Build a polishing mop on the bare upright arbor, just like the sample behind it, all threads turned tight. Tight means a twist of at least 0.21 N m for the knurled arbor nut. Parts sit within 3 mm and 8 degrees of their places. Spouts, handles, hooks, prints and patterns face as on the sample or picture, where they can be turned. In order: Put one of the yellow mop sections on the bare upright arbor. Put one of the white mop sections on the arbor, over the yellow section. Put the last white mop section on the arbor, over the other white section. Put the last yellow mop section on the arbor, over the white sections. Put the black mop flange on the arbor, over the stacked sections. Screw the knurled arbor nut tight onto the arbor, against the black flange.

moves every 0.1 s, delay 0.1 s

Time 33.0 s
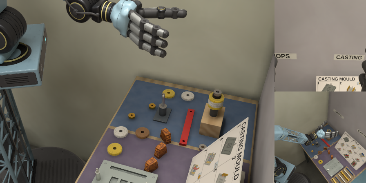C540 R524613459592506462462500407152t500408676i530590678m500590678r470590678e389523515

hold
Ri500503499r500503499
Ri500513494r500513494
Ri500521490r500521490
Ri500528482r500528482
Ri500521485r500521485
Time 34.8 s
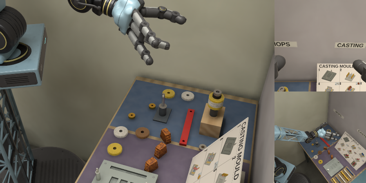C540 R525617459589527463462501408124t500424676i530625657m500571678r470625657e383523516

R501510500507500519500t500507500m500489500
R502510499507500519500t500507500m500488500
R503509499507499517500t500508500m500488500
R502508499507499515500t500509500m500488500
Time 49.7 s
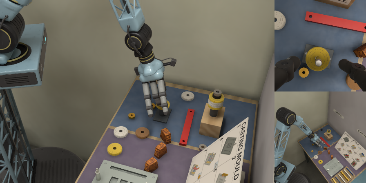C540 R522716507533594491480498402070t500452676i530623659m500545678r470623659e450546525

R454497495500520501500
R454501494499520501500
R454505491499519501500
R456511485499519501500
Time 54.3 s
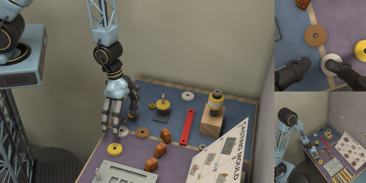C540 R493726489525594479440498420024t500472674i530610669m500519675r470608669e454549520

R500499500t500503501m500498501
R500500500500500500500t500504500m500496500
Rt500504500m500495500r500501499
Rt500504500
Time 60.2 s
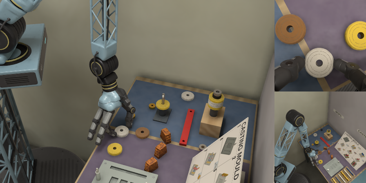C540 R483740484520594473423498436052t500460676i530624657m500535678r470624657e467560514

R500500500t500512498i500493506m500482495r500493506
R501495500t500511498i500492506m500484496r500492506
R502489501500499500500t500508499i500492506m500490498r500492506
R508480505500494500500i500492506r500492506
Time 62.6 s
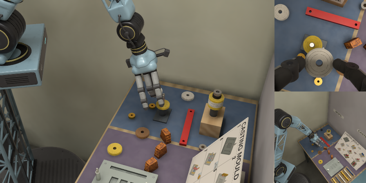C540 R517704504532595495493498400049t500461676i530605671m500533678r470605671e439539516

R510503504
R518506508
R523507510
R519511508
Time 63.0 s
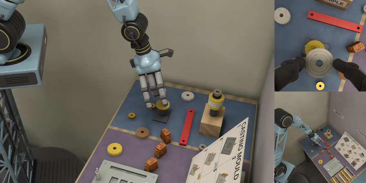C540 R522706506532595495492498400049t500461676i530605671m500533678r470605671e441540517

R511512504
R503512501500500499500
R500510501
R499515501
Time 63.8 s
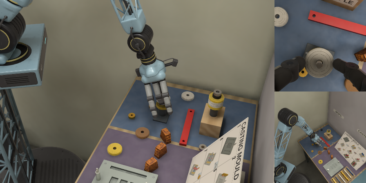C540 R526719507533594495493498400049t500461676i530605671m500533678r470605671e454549517

R500512500
R500505500
hold
hold
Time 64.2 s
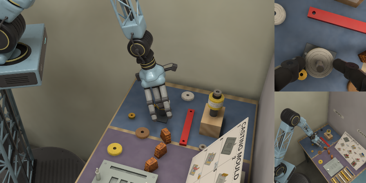C540 R526723507533594495493498400049t500461676i530605671m500534678r470605671e458552516

Rt500505499m500492498
R500500500t500502500m500497500
Rt500499500m500501500
hold
Rt500499500
Rt500499500m500501500
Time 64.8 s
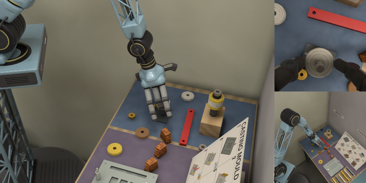C540 R526723507533594495493498400053t500459676i530605671m500535678r470605671e458552516

Rt500496500m500503500
R500498500t500492500i500506496m500509500r500506496
R500495500t500490500i500513492m500511500r500513492
R501490500t500494500i500514490m500508500r500515489
R507482500t500499500i500513491m500503500r500513491
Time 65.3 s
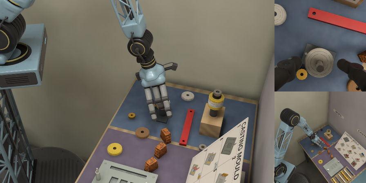C540 R526722507533594495493498400070t500451676i530617664m500545678r470617664e457551516

R515476502i500506494r500506494
R528476507500500499500i500505496r500505496
R539482514i500505496r500505496e502502517
R546491521499500499500r500503497e512510522
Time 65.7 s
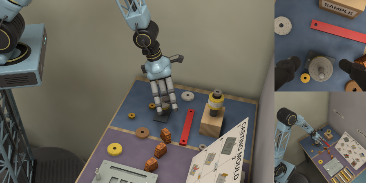C540 R534713509534594495492498400070t500452676i530619662m500545678r470620662e454548519

R544501528499500499500i500504496r500504496e518516527
R535514535i500503497e522521530
R525525539500500499500i500503497e523525532
R516532538i500505496e523526533
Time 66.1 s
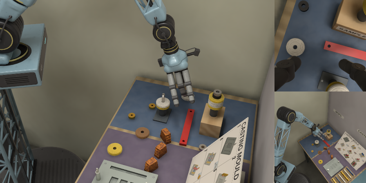C540 R550715521534594495492497400070t500452676i530621660m500545678r470624657e460554529

R508535537
R503532531
R501527525i500501499
R500518517
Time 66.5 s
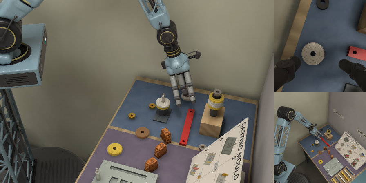C540 R554730536534594495492497400069t500452676i530625656m500545678r470625657e470566544

R499512511500500499500
hold
R499502501
hold
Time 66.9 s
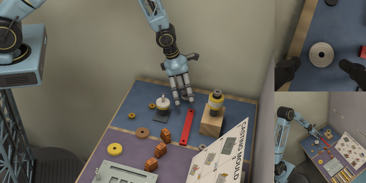C540 R554733539535593495492497400069t500452676i530625657m500545678r470625657e471569546

R500500500
hold
R501501499
R503505498
R506510497
R509516497
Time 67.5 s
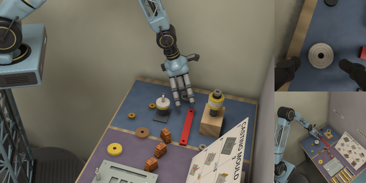C540 R555735538535594495492497400069t500452676i530625657m500545678r470625657e472571546

R509517497
R505514498
R502507499
R500503499
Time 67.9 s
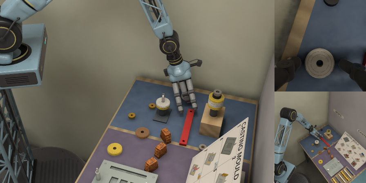C540 R557740537535594495492498400069t500453676i530625657m500545678r470625657e476575545

R500502499
hold
hold
R500501500t500504500m500496500
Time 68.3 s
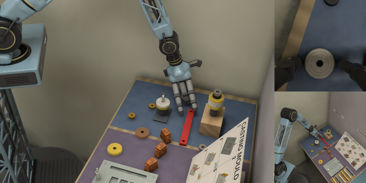C540 R557740537535593496492498400069t500452676i530625657m500545678r470625657e476575544

Rt500505500m500495500
Rm500495500
Rt500505500m500495500
Rt500505500m500495500
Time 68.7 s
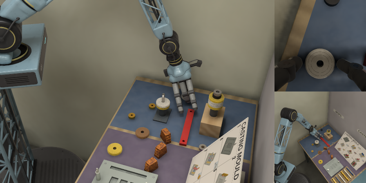C540 R557740537535593496492498400063t500455676i530625657m500541678r470625657e476575544

Rt500505500m500495500
Rt500505500m500495500
Rt500505500m500495500
Rt500505500m500495500
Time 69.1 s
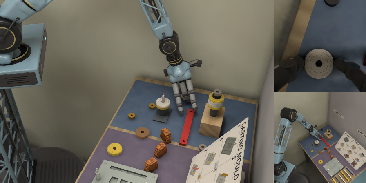C540 R557740537535593496492498400054t500458676i530625657m500535678r470625657e476575544

Rt500503499i500499501m500496499
Rt500507498i500496504m500490497r500495504
R499501499t500511498i500493506m500483495r500493506
R499498499t500513498i500492507m500482495r500493506
R499492499t500513498i500490508r500492506
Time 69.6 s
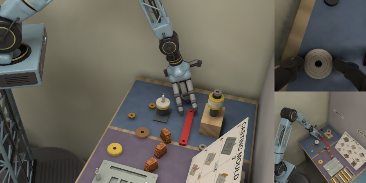C540 R557740537535594495492498400051t500459676i530618663m500533678r470619662e476575544

R498482497i500492506r500492506
R495470493i500493505r500492506
R490460486m500482496r500492505
R483454478i500497502r500492505
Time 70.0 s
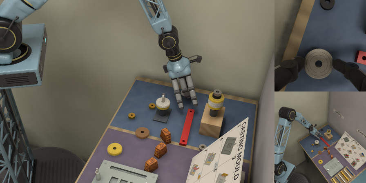C540 R556732535535593495492497400050t500460676i530610669m500533678r470611667e473570544

R478454471i500497502m500482495r500492505
R475456466r500492505
R475462466r500492504
R477468469
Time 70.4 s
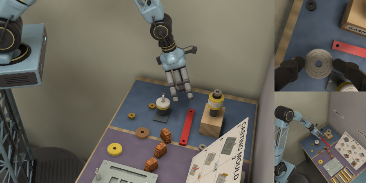C540 R547714523536593495492497400050t500460676i530607671m500533678r470602673e460555535

R482476476
R488484484r500496501
R493492491
hold
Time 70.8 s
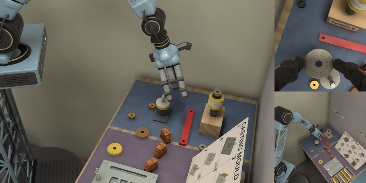C540 R540705515536593495492497400050t500460676i530607671m500533678r470596676e450546527

hold
hold
R496500497
R490501494
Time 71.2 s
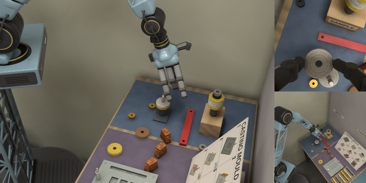C540 R539705514535594495492497400050t500460676i530607671m500533678r470594676e449545527

R480503489
R473505486
R473507485
R477509487
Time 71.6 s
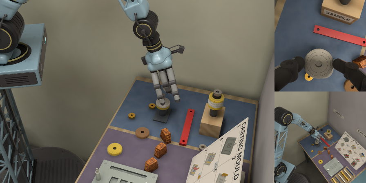C540 R531706510535593495492497400050t500460676i530607671m500533678r470594676e447544523

R487511493
R494511497
R499512500
R500514500
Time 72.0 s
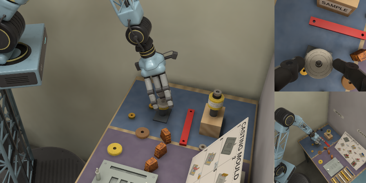C540 R527711507535593495492497400050t500460676i530607671m500533678r470594676e448544519

R500520500
R500523500
R500520500
R500513500
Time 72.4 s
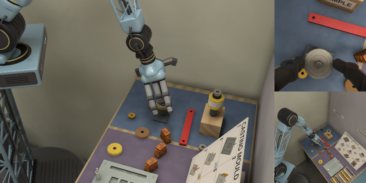C540 R527718507535594495492497400050t500460676i530607671m500533678r470594676e453548517

R499506500
hold
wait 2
Rt500506499m500491498
R500500500t500499500m500499500
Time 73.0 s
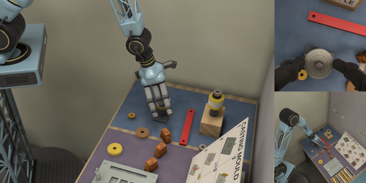C540 R527720507535593495492497400050t500460676i530607671m500533678r470594676e456550517

Rm500501500
Rt500499500
R500500499t500499500m500501500
Rt500499500i500501499m500501500r500502499
R500499500t500495500i500503498m500506500r500506498
R500498500t500491500i500510493m500512500r500518491
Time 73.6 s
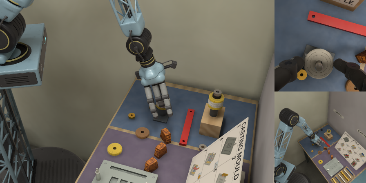C540 R527720507535593495492497400055t500458676i530607671m500536678r470595676e456550517

R500494500i500511492m500510500r500518490
R500488500t500496500i500513490m500505500r500516490
R500476500500501500500t500501500i500509492r500515489
R498466499500503500500i500508493
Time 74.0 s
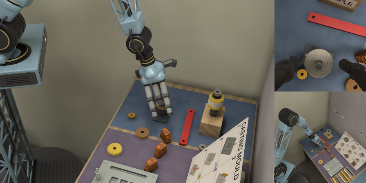C540 R527718507535593495492497400072t500450676i530616664m500545678r470612667e454549517

R488463490500508500500r500508493
R475468478500513501500
R465479468500518501500i500505496r500502498
R460489463500520501500r500502499
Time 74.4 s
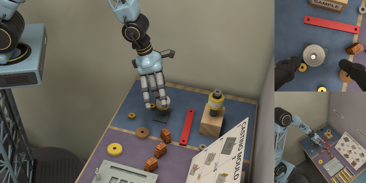C540 R522705503534594492482498402070t500452676i530622660m500545678r470623658e442540522

R457499461500521501500i500503498
R456504460500520501500
R456511460499520501500
R457518461499519501500
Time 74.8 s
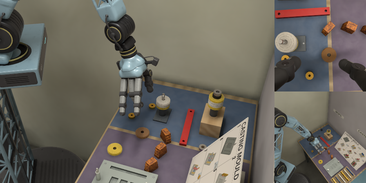C540 R505703488530594484456499410070t500452676i530625657m500545678r470625657e434536523

R460527464499517501500
R463533466500516501500e525515475
R466539469500514501500e532521471
R470542473500512501500e535526466
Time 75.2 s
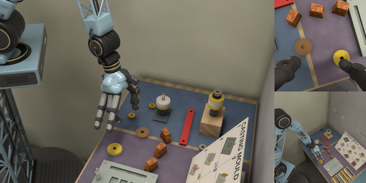C540 R487714472524594476434498425070t500452676i530624658m500545678r470625657e443541512

R475540478500510501500
R481534482500508500500
R487524489500505500500
R491515494500503500500
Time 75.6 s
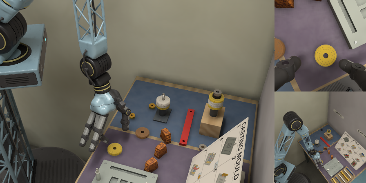C540 R478728464520594474425498434070t500452676i530624658m500545678r470625657e452549501

R496506497
hold
hold
R500500500
hold
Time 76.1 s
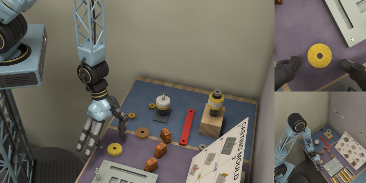C540 R476732462520594473423498436070t500452676i530624658m500545678r470625657e455553497

R501502499
R502506498
R503512497
R504519495
R503520495
